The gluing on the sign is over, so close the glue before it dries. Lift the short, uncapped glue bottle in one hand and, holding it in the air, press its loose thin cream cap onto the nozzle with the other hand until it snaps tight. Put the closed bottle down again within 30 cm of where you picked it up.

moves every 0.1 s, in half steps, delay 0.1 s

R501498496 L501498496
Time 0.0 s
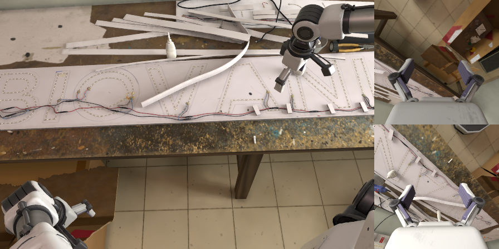C560 R566693394500600500430500428096e628609354 L420693286500600500430500428096e467595240

R501492496 L501494496
R501478496e492480502 L499480498e497486503
R501460498e492462502 L499462498e497468505
R501448496e492448500 L499448496e497454503
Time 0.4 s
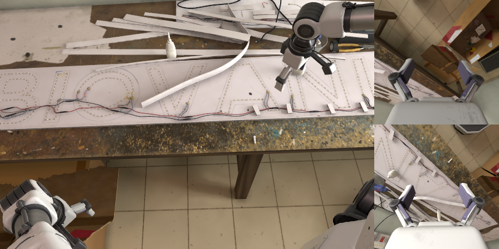C560 R566689394500600500431500428096e628606353 L419689287500600500431500428096e467591240

R501444496e492448500 L501444496e499454502
R501446496e492450500 L501446496e499456502
R501456498e493454504 L501456498e495460506
R501474498e492466509 L501476496e492472509
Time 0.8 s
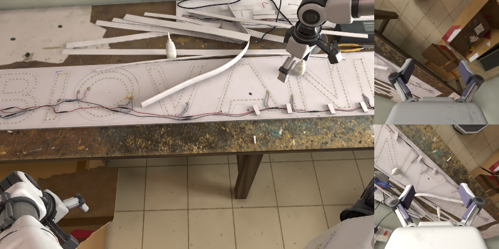C560 R566679394500600500431500428096e628596353 L420679286500600500431500428096e467582240

hold
R499498496
hold
hold
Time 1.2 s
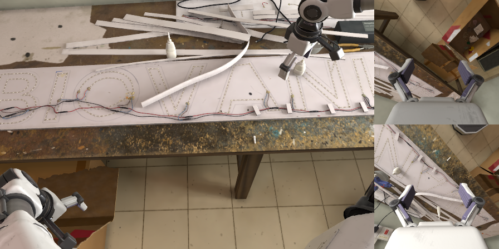C560 R566678394500600500430500428096e628594354 L419678286500600500431500428096e466580240

hold
R498512494500504500500 L504502507506502500481
R492530494500510500500 L509506522510506499462
R485558490500518500500 L517512543518510499500
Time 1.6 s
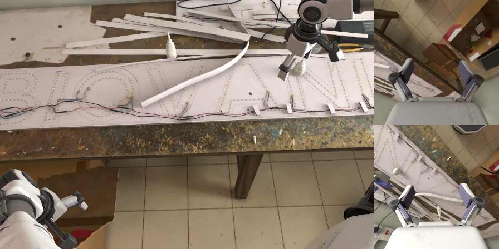C560 R566681394500600500428500430096e627595355 L420679288500600503429502429084e467580241

R480578487502526499500 L522518560527514498460
R476592484502530499500 L526522572532516497479
R474596483501532502482 L528522573535518498476
R474600483501532502500 L529522575535518498500
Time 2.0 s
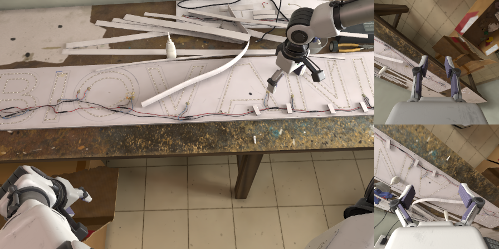C560 R561699392501600500416501445095e617598361 L425683302502598522422516439028e469582246

R474602483501534502465 L529520575535518498500
R474600483502534501500 L529520577537518497500
R472600483501532502483 L529520577537518497500
R475600485501532502500 L529522575536518495500
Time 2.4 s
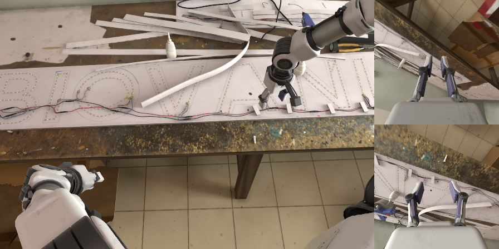C560 R556717389501600500407501463057e605601366 L430687316506591540417527452020e470585251

R477602486501532502475 L529520575536520495500
R479602485502534501500 L530520572537518497500
R481602487502532501500 L528518567533516499500
R484598488501528502500 L522512552527514498500
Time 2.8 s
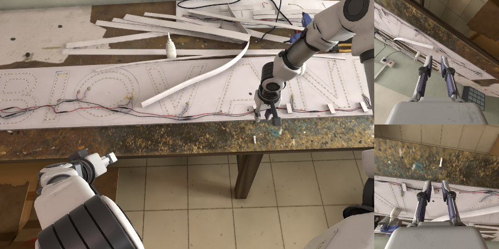C560 R551740387501600500401501487024e581614373 L436692333515579560412538472020e469594261

R486592489501524502500 L515506535518510499500
R491570492 L508502514512504498500
R494548493502506501500 L503500503506502498500
R498522494 L501498496
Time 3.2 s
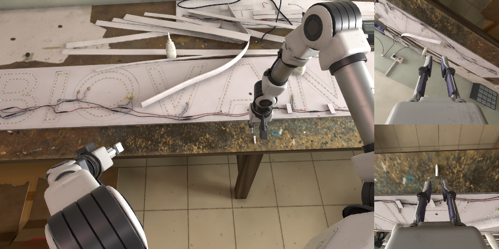C560 R549756386501600500400501498024e569625375 L438693338518573566411541479020e468597263

hold
hold
hold
hold
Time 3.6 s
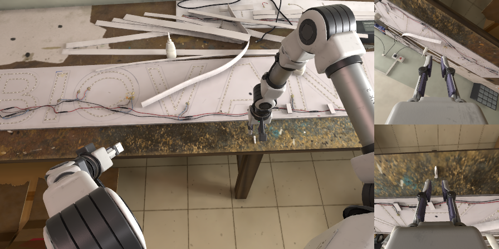C560 R549757386500600500400500498024e569626375 L438693338519573566411541479020e468597263

hold
hold
R502496491 L502498493
R503496491
R503496491 L502498493
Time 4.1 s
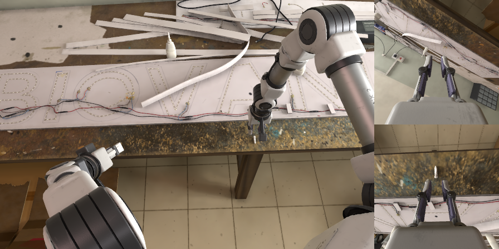C560 R549756385500600500400500498024e569626375 L438693338519573566411541479020e468597263

hold
hold
R501502496
R503516497
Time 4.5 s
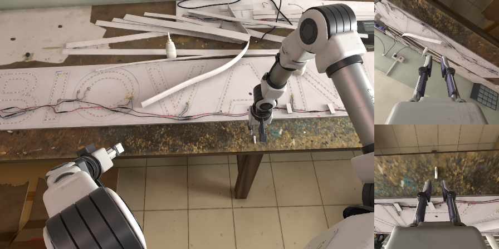C560 R549757385500600500400500498024e569626375 L438693338519573566411541479020e468596263

R503532497
R503538497
R503534495
R501522496
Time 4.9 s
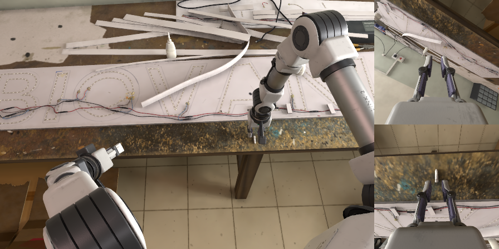C560 R549763386500600500400500498024e566631376 L438693338519573566411541479020e468597263

R500512494
R502504493
hold
hold
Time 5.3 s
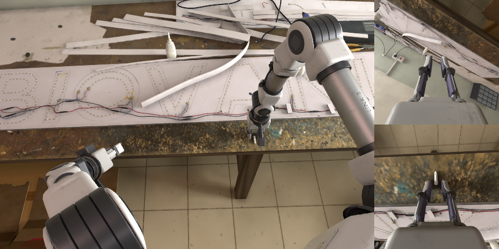C560 R549765386500600500400500498024e565634376 L438693338519573566411541479020e468596263

R503502495500500500490
R503502495500500500490
R502502493500500500490
R503502495500500500486
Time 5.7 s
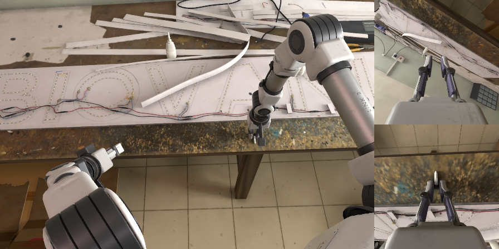C560 R549765386500600500400500498014e565634376 L438693338519573566411541479020e468597263

hold
R503502495
hold
hold
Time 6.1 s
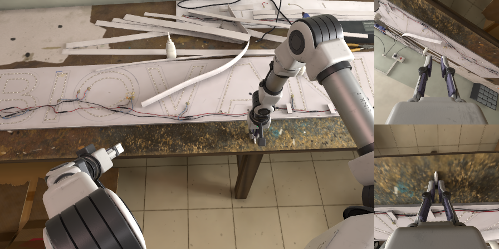C560 R549765386500600500400500498007e565634376 L438693338519573566411541479020e468597263

R494486495 L504500505504500501500
R487468498500502500500 L506502513506502500500
R479446506494510502500 L508506519511504501500
R478434511488520503500 L509506522513504500500
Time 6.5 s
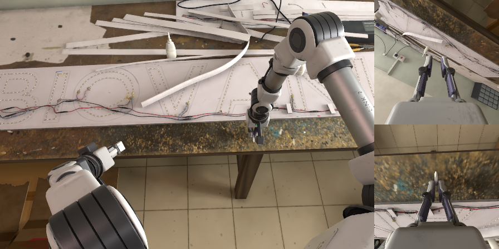C560 R546760387500600499400500501007e565630375 L439694341519571568411542482020e468598264

R470434511481526508500 L513508530517504501500
R462440511478530511500 L515510537521506500500
R451450510476532511500 L518512545523508501500
R442454507476532511500 L516514547525508501500
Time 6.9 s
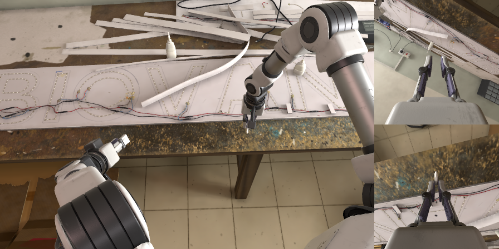C560 R540749389494599488402496518007e568624374 L442696347521563575410543490020e468602267

R436458502475530514500 L518512547525506501500
R430460498475530516500 L518512547527506500500
R426460497476530518500 L520512546527508500500
R422462496476530518500 L520512546525508501500
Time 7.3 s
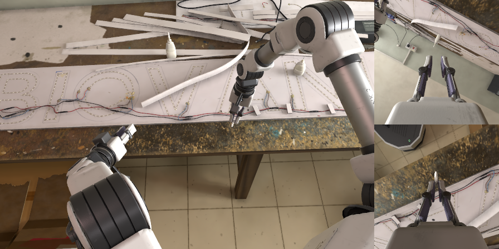C560 R525741390480594473409492541007e565622373 L446699359526548584410543503020e467613274

R417462495474530518500 L518512547525508501500
R413464495472528519500 L518512547525506501500
R409464496475526520500 L520514546527506500500
R405464497475526520500 L520514546528508502500
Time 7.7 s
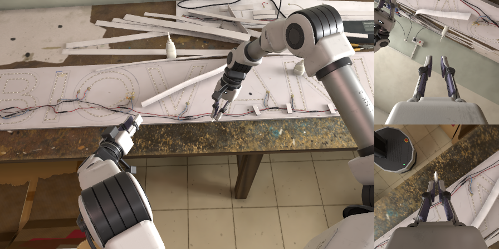C560 R508733390463585462419491558007e558625371 L449702369530533589410541515020e466624279

R403464498475526522500 L519514544526508503500
R400462501474526524500 L519512544525508501500
R398464501474526524500 L521512544525506501500
R399464503476526526500 L523512541525506501500
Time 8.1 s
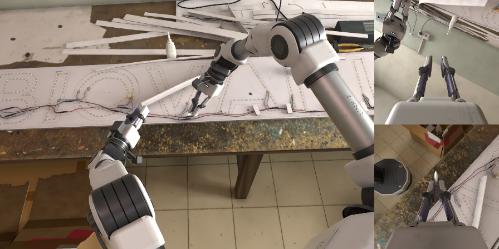C560 R488726391445571457432491573007e551630369 L453705379534518592411536526020e465637282

R403464504476524526500 L521512535521506500500
R407464505478522525500 L519510528519506501500
R426472503481518520500 L515506521515504500500
R447480503486514517500 L512504513513502500500
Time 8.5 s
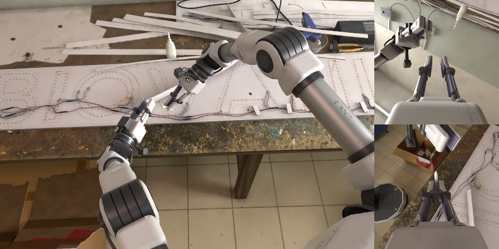C560 R469719393428555456444493582007e544637367 L457707386538507592412532534020e465650284

R473490500492510509500 L508500506
hold
hold
hold
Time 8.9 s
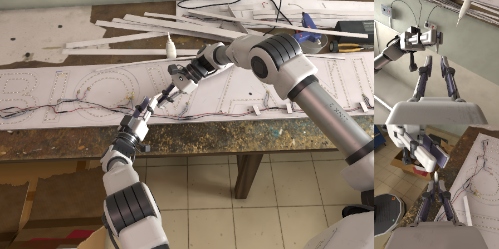C560 R466718393424550458448493585007e543639367 L458708387538504592412531535020e466653284

hold
L499498496
hold
hold
R501498498
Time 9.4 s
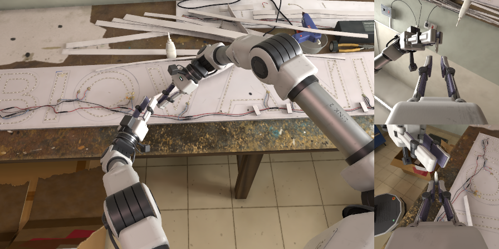C560 R466718393425550458448493585007e543639367 L457708387538504592412531535020e465653284

hold
hold
hold
L506506498
L511514501
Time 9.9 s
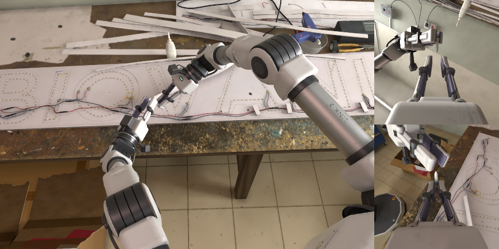C560 R466718393425550458448493585007e543640367 L457708387538504592412531535020e465653284

L513520502
L513518502501500502500
L511516501
L508510500
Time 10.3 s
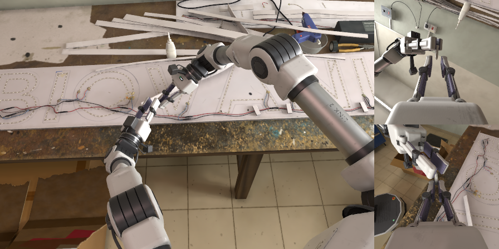C560 R466718393425550458448494585007e543640367 L460712389538504592411530535020e466658285

L505504496
hold
hold
L501496496500500500480
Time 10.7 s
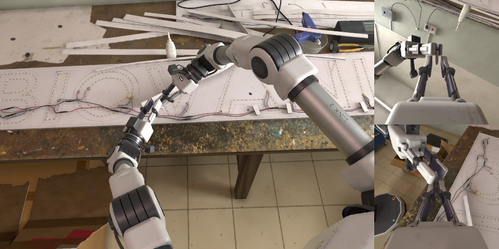C560 R466718393425550458448494585007e543640367 L460713389538504592411530535020e467659285

hold
hold
hold
hold
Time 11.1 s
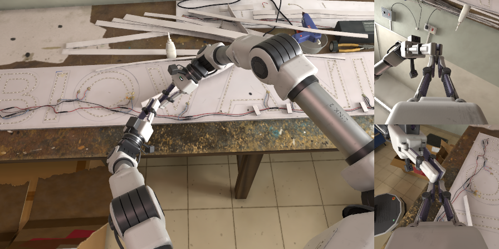C560 R466718393425550457448493585007e543640367 L460713389538504592411530535006e467659285

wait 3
L502496493
hold
hold
R499498496
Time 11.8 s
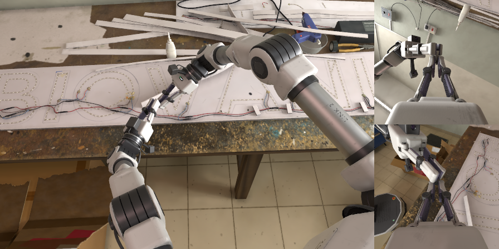C560 R466718393425550457447493585007e543640367 L460713389538504592411530535006e467658285

hold
hold
R501498496500500500513
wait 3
R509496502
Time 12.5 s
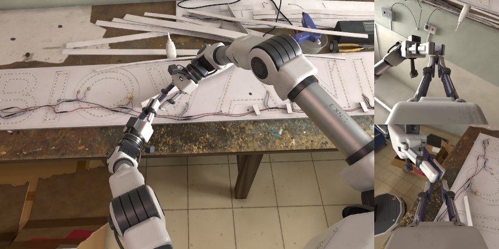C560 R466718393425550457447494585020e543640367 L460713389538504592411530535005e467658285

R522496510
R546498522500508500500
R572502531501518502500
R590506536501528502520
